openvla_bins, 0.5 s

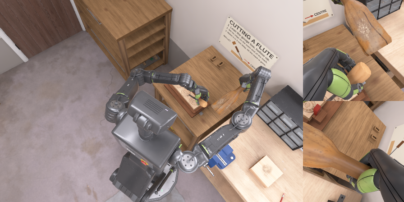R 573 -69 1340, 31 63 71, -44 -57 70, 0, tips 15 45 121, 22 48 125, 5 41 121, -12 47 122, -27 47 108. L 316 6 1379, 13 77 63, -91 34 -23, 32, tips 16 -22 124, 21 -70 125, 4 -68 125, -13 -64 121, -27 -66 109. Base. Camera 2278, -2 -42 -91

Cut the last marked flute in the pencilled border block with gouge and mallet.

161 118 133 155 192 134 1 128 128 128 128 128 128 128 128 128 128 128 128 128 128 128 120 152 118 152 157 186 46 127 129 128 128 128 128 128 128 128 128 128 128 128 128 128 128 128 128
